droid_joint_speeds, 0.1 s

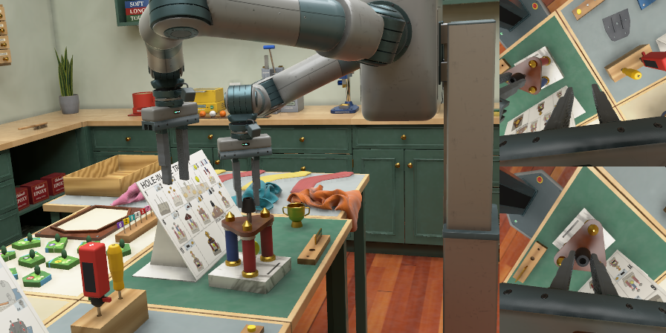R joints 66 0 -88 106 -113 98 164, 414 126 210, 0 0 -100, 86 50 0, 32. L joints 109 53 -122 119 92 -70 -141, 522 300 314, 0 0 -100, 41 91 0, 39. Torso joints 875. Base. Camera -126 1547 642, 34 -91 -22, -94 -34 -6

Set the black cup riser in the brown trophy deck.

[-0.08, 0.02, -0.08, -0.06, -0.10, -0.08, -0.05, 0.83, 0.00, 0.00, 0.00, 0.00, 0.00, 0.00, 0.00, 0.70, 0.000, 0.000, 0.000, 0.00]
